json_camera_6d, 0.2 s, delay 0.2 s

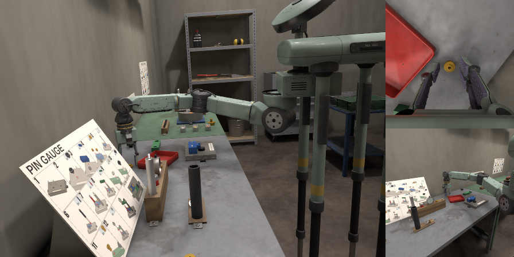R -266 144 1232, 7 97 24, -93 15 -34, 44. Base. Camera 446, -7 -97 -25
{"arm": {"position": [-0.266, 0.144, 1.232], "rotation": [0.362, 0.204, -0.910, -0.929, 0.152, -0.336], "gripper": 0.044}, "base": [0.000, 0.000, 0.000]}

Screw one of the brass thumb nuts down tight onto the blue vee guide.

{"arm": {"position": [-0.267, 0.145, 1.232], "rotation": [0.362, 0.205, -0.909, -0.930, 0.151, -0.336], "gripper": 0.014}, "base": [0.000, 0.000, 0.000]}
